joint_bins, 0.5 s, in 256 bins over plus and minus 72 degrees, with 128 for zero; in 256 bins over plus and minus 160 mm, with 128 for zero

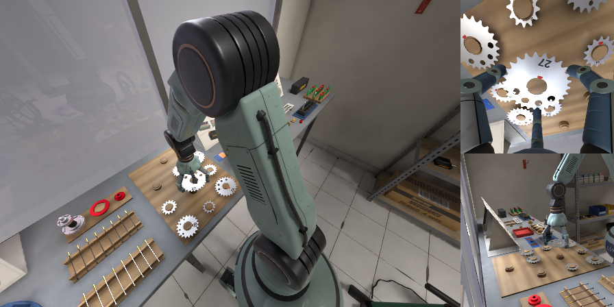R joints 6 17 122 2 34 -42, 389 -43 80, 1 0 -100, 82 57 1, 108, tips 0 -63 147, 53 31 147, -52 30 147. Torso joints 280. Base. Camera 22 149 673, 42 -52 -74, -77 -63 0

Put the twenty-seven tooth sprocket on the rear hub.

148 113 122 132 151 83 166 128 128 128 128 128 128 128 128 128 128 128 128 128
